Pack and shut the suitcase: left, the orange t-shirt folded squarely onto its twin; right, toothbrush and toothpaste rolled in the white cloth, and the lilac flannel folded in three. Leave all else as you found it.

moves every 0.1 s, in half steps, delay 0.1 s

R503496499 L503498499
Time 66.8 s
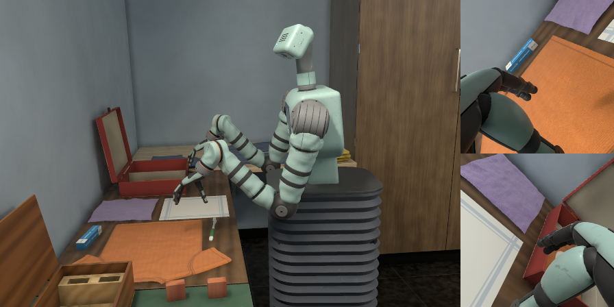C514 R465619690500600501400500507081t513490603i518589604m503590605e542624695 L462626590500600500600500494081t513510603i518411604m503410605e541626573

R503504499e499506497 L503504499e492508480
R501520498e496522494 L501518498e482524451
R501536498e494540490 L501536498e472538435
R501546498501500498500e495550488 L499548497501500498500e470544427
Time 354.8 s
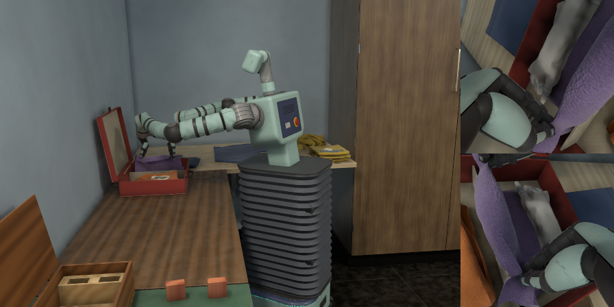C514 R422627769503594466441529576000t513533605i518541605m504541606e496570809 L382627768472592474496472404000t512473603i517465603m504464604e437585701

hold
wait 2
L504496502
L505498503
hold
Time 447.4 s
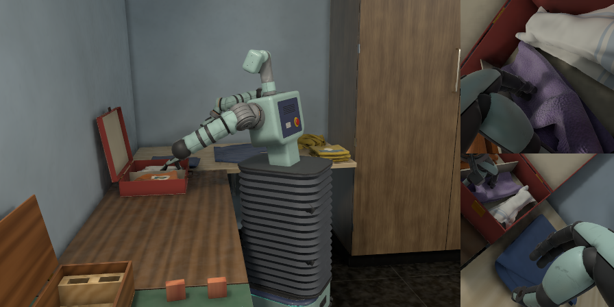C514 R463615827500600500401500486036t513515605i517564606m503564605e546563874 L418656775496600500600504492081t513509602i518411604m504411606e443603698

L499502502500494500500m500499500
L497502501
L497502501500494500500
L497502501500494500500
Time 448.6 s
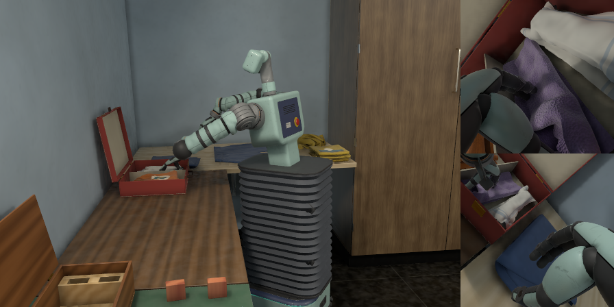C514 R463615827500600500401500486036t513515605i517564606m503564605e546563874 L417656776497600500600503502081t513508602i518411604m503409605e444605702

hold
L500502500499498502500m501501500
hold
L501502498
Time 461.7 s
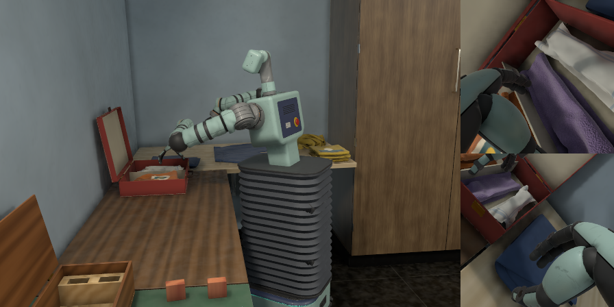C514 R463615827500600500401500486036t513515605i517564606m503564605e546563874 L419637778510600499599490505081t513522598i518400598m503400599e440595704

L488460487500500509500t500488506i500511507m500511506
L487452487502500510500i500511505m500512504
L481444484501500512500t500492502i500513502m500512501
L477438479499500515500t500489501i500510501m500512500
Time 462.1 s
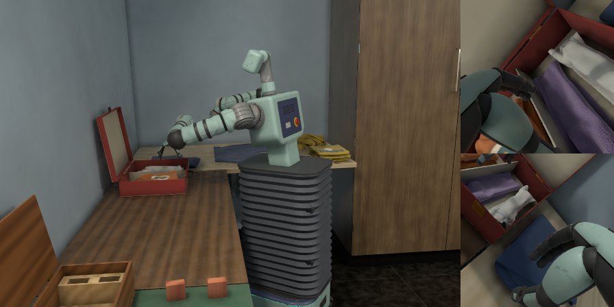C514 R463615827500600500401500486036t513515605i517564606m503564605e546563874 L416628775503600499600497505081t512510603i517413605m504413605e438590701

L474430476500500518500i500511500m500512500
L472424475500500518500i500512500m500512500
L471418474499500520500t500493500i500512500m500511500
L468412470498500521500t500488500i500505500m500505500
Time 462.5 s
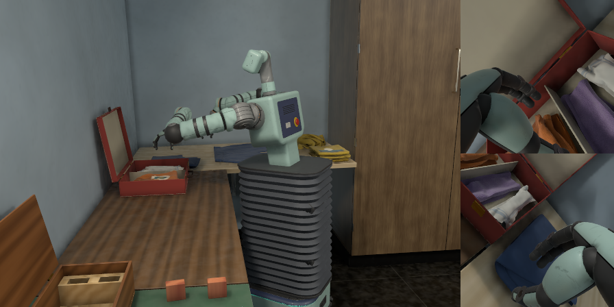C514 R463615827500600500401500486036t513515605i517564606m503564605e546563874 L409612770489599499599511505059t513500604i517428605m504428605e436582696

L466408470497500523500t500492500
L464408469499500524500t500495500i500504500m500502500
L463412468500500522500i500502500
L460418469498500521500t500499500i500501500m500501500
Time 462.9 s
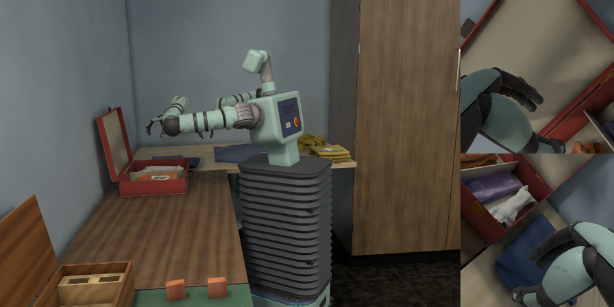C514 R463615827500600500401500486036t513515605i517564606m503564605e546563874 L400593763472596499596528505045t513491604i517433605m504432605e436573691

L454424470497500523500t501490499i500505499m500503499
L452434471499500524500t500498500i500501500m500501500
L447442471500500522500t500495500i500504500m500502500
L444448474499500520500t500502500i500498500m500499500
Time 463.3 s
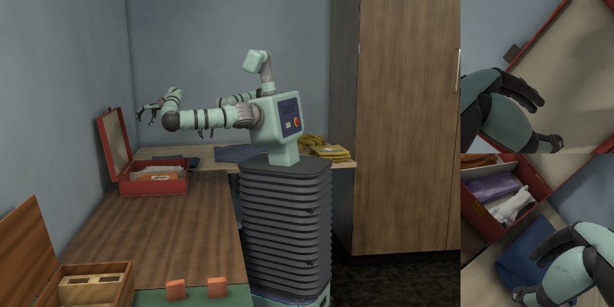C514 R463615827500600500401500486036t513515605i517564606m503564605e546563874 L388577757457590498590544505038t513486604i517436605m504434605e437569686

L445456477499500520500
L445462479500500518500m500499500
L449470481499500515500
L454476484500500513500
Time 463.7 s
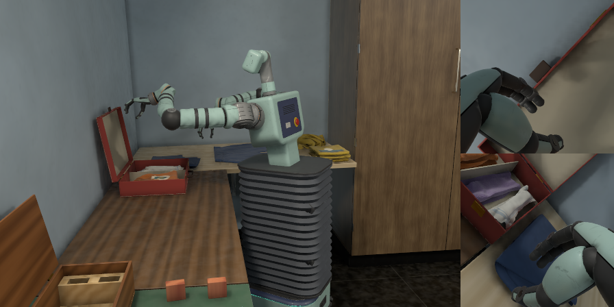C514 R463615827500600500401500486036t513515605i517564606m503564605e546563874 L375568752445584497583555504040t513487604i517434605m504434605e437566684

L464480486499500511500
L474484489500500509500
L487490495
L498494499
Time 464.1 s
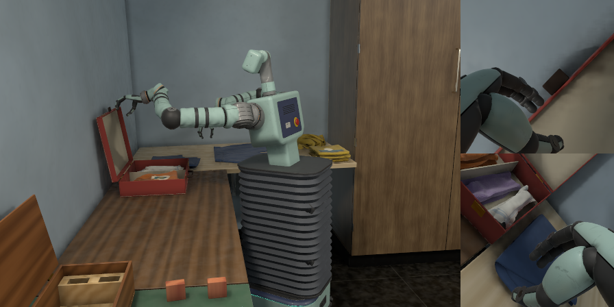C514 R463615827500600500401500486036t513515605i517564606m503564605e546563874 L367565749439580497579561504041t513487604i517434605m504434605e437566684

L503496499499500502500
hold
hold
hold
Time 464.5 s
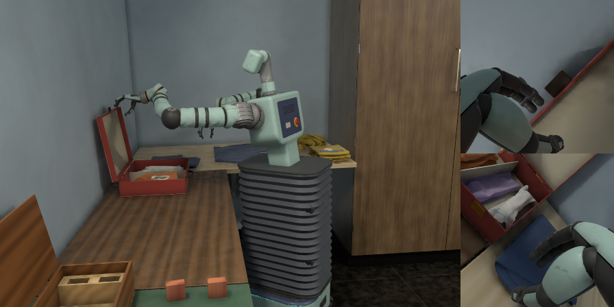C514 R463615827500600500401500486036t513515605i517564606m503564605e546563874 L367564749439579497579561504041t513487604i517434605m504434605e437566684

hold
hold
L504496500
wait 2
L497492505500500496500t500497500i500502500m500503500
L490486511500500491500i500501500m500501500
L483480516502500487500t500490499i500505500m500503500
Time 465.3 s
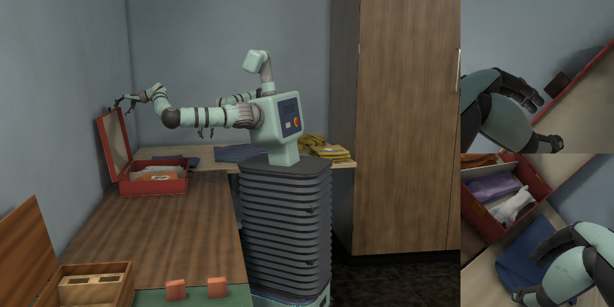C514 R463615827500600500401500486036t513515605i517564606m503564605e546563874 L365563750442581497581558504038t513486604i517435605m504435605e437565686

L478478521503500486500t500500501i500501500m499500500
L478476521501500485500t500493500i500505500m500503500
L478476521501500485500t500502500i500501500m500502500
L483478516502500487500t500494499i500504500
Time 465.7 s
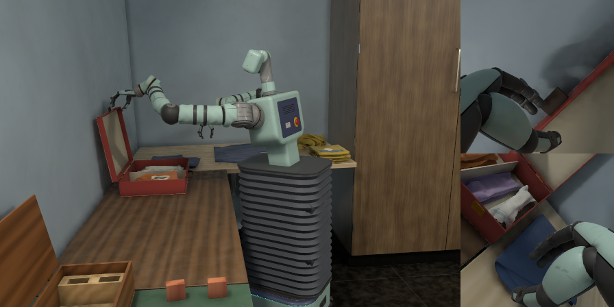C514 R463615827500600500401500486036t513515605i517564606m503564605e546563874 L360559755452588497588548505030t513481604i517439605m503437605e435561697

L490484511501500489500t500503500i500499500
L496490504
hold
hold
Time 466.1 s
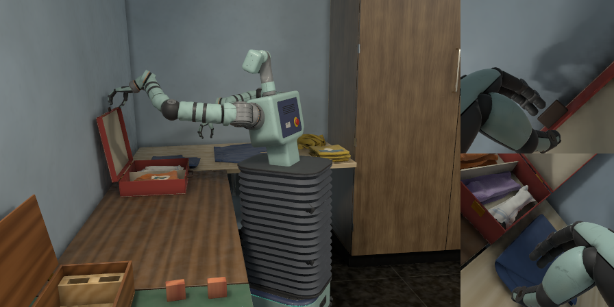C514 R463615827500600500401500486036t513515605i517564606m503564605e546563874 L358558757457590498590543505031t513482604i517439605m503438605e435559701

hold
L498498499
L494498499
L490498497
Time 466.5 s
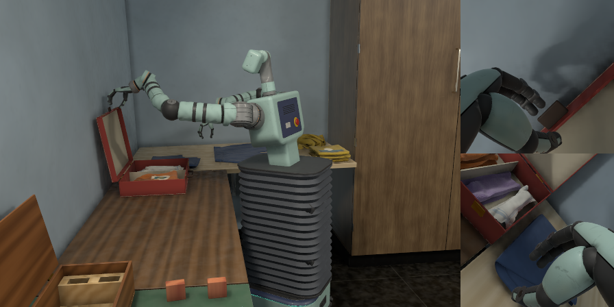C514 R463615827500600500401500486036t513515605i517564606m503564605e546563874 L357558757457590498590544505032t513483604i517438605m503438605e435559701

L488498496501500498500
L487500498
L486502497
L485506499500500496500
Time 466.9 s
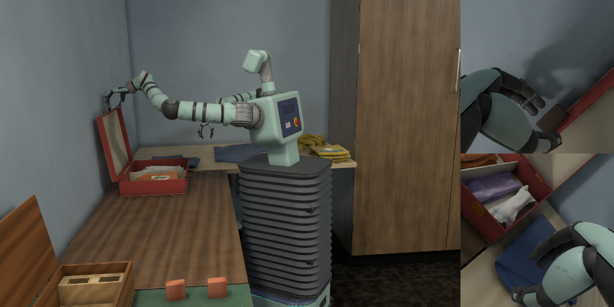C514 R463615827500600500401500486036t513515605i517564606m503564605e546563874 L354559756457590498590543505032t513483604i517438605m503438605e435559703

L487512500501502494500
L495518497501500494500
L505520498500500496500
L521510499
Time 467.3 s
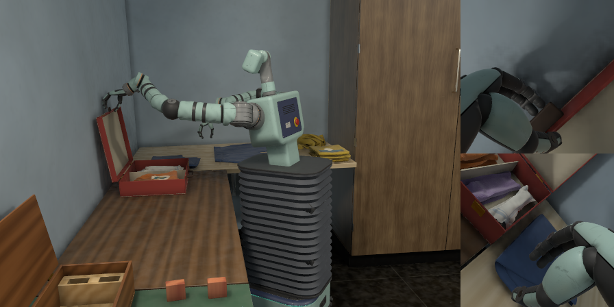C514 R463615827500600500401500486036t513515605i517564606m503564605e546563874 L352563757462592498592538504032t513483604i517438605m503438605e435560705

L531498500501500503500
L538494499500500504500e499504479
L540492500499500506500e499500479
L538492499499500506500
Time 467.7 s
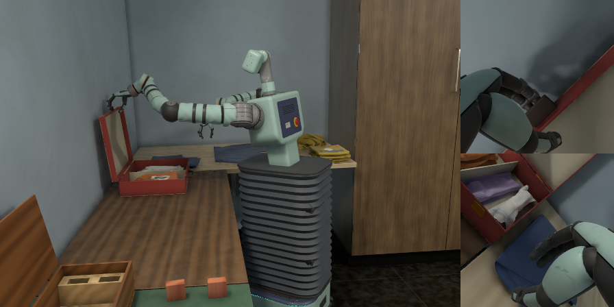C514 R463615827500600500401500486036t513515605i517564606m503564605e546563874 L359563757459591498591541504033t513483604i517437605m504438605e435561699

L539494502499500506500
L539496502499500506500i501501501
L539496502499500506500
L540498500500500509500
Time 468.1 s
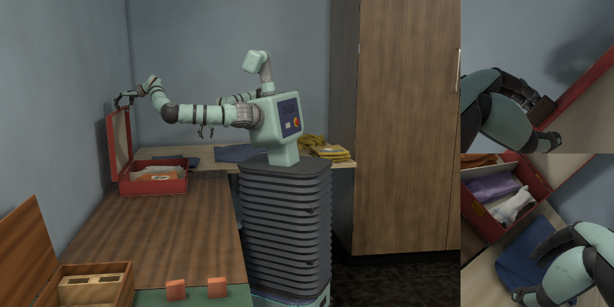C514 R463615827500600500401500486036t513515605i517564606m503564605e546563874 L367563757454589498589546504033t513483604i518438606m504438605e435562695

L539498502500500509500i500501500m500501500
L539500502500500509500
L538502501500500509500
L538502501498500508500
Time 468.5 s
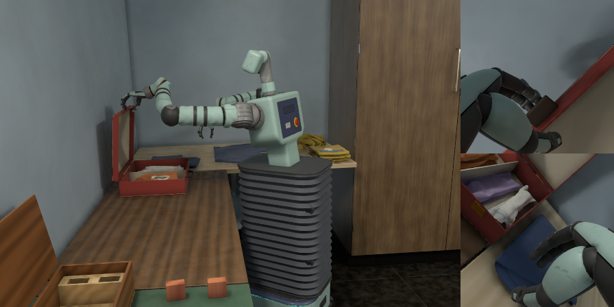C514 R463615827500600500401500486036t513515605i517564606m503564605e546563874 L375563758447585498585553504033t513483604i518438606m504438605e436565691

L535502502499500506500
L533502501501500507500
L533504501500502509500
L531504500498502508500
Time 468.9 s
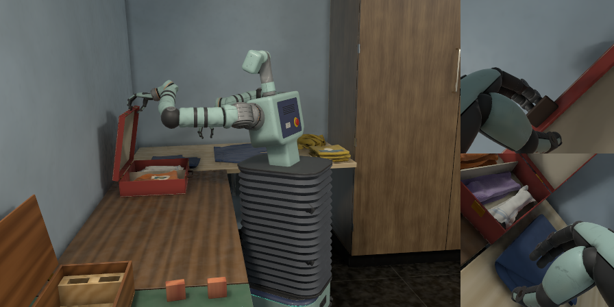C514 R463615827500600500401500486036t513515605i517564606m503564605e546563874 L381564758442582498582558504033t513483604i518438606m504438605e436566689

L527502500498502508500
L524504501501502507500
L524504501501502507500
L522502500499500506500
